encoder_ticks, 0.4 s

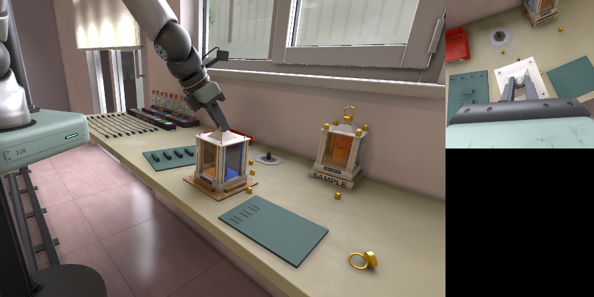R joints 12 31 29 119 40 5 -71, 562 183 906, 42 39 -82, 68 -73 0, 19. Torso joints 497. Base. Camera 715 -400 1052, -23 91 -33, 96 26 5
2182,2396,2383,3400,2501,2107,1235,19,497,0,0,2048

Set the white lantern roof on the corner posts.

2184,2397,2385,3401,2501,2105,1234,32,497,0,0,2048
